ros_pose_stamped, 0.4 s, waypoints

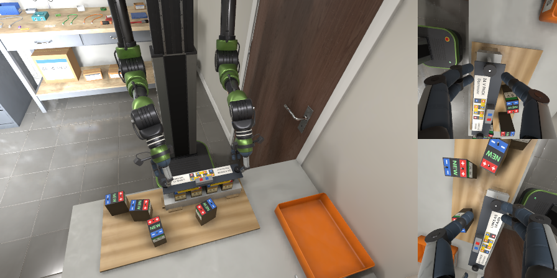R 614 -160 220, 16 -2 -99, -93 -33 -15, 48, tips 0 -34 145, 12 32 146, -12 32 146. L 597 149 190, 0 0 -100, 100 2 0, 49, tips 0 34 146, 12 -32 147, -12 -32 147. Base. Camera 1071 -144 901, -65 21 -73, 27 96 4
right_pose: {position: {x: 0.6143, y: -0.1599, z: 0.2197}, orientation: {x: -0.813, y: 0.576, z: -0.072, w: 0.041}}
right_gripper: {position: 0.0484}
right_thumb: {thumb_x: 0.0000, thumb_y: -0.0336, thumb_z: 0.1454}
right_index: {index_x: 0.0115, index_y: 0.0319, index_z: 0.1463}
right_middle: {middle_x: -0.0115, middle_y: 0.0319, middle_z: 0.1463}
left_pose: {position: {x: 0.5969, y: 0.1493, z: 0.1899}, orientation: {x: -0.699, y: -0.715, z: 0.000, w: 0.003}}
left_gripper: {position: 0.0486}
left_thumb: {thumb_x: 0.0000, thumb_y: 0.0335, thumb_z: 0.1457}
left_index: {index_x: 0.0115, index_y: -0.0322, index_z: 0.1466}
left_middle: {middle_x: -0.0115, middle_y: -0.0322, middle_z: 0.1466}
base: {forward: 0.0000, left: 0.0000, turn_left: 0.000}

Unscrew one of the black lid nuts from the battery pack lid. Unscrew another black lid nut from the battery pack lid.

right_pose: {position: {x: 0.5982, y: -0.1555, z: 0.1901}, orientation: {x: -0.801, y: 0.599, z: 0.000, w: -0.001}}
right_gripper: {position: 0.0485}
right_thumb: {thumb_x: 0.0000, thumb_y: -0.0337, thumb_z: 0.1449}
right_index: {index_x: 0.0115, index_y: 0.0322, index_z: 0.1463}
right_middle: {middle_x: -0.0115, middle_y: 0.0322, middle_z: 0.1463}
left_pose: {position: {x: 0.5971, y: 0.1492, z: 0.1899}, orientation: {x: -0.699, y: -0.715, z: 0.000, w: 0.003}}
left_gripper: {position: 0.0485}
left_thumb: {thumb_x: 0.0000, thumb_y: 0.0332, thumb_z: 0.1458}
left_index: {index_x: 0.0115, index_y: -0.0325, index_z: 0.1467}
left_middle: {middle_x: -0.0115, middle_y: -0.0325, middle_z: 0.1467}
base: {forward: 0.0001, left: 0.0001, turn_left: 0.000}
